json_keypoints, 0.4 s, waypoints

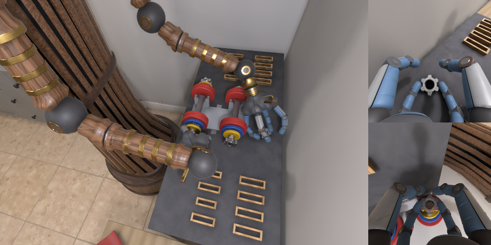R 436 -182 872, -33 57 -75, -48 58 66, 48, tips 0 -31 178, 29 0 177, 4 37 179, -37 -4 179. L 748 -58 840, 51 -54 -67, -20 -83 52, 74, tips 0 47 179, 48 0 179, 0 -47 179, -48 0 178. Base. Camera 583 -547 1621, -21 50 -84, 96 26 -9
{"right": {"points": [476.2, -250.9, 961.4, 452.6, -201.9, 849.2, 420.1, -162.3, 893.8], "thumb": [0.0, -30.6, 177.7], "index": [28.8, 0.3, 176.8], "middle": [4.2, 36.8, 179.1], "ring": [-36.9, -3.8, 179.1]}, "left": {"points": [686.6, 7.4, 920.5, 738.5, -96.8, 865.1, 757.0, -18.7, 815.7], "thumb": [0.0, 46.5, 179.1], "index": [47.8, 0.2, 179.0], "middle": [0.0, -47.3, 178.8], "ring": [-48.0, 0.4, 178.4]}, "base": [0.0, 0.0, 0.000]}

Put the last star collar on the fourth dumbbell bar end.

{"right": {"points": [476.2, -252.7, 962.1, 466.8, -220.2, 830.8, 406.6, -146.9, 913.9], "thumb": [0.0, -61.6, 178.7], "index": [61.7, 0.3, 178.6], "middle": [-0.2, 64.1, 178.8], "ring": [-64.3, 0.4, 178.8]}, "left": {"points": [685.2, 8.5, 917.2, 740.0, -83.8, 854.4, 752.9, -29.6, 820.0], "thumb": [0.0, 32.4, 179.2], "index": [31.7, 0.2, 179.1], "middle": [0.0, -35.3, 179.2], "ring": [-36.0, 0.1, 179.1]}, "base": [0.0, 0.1, 0.000]}
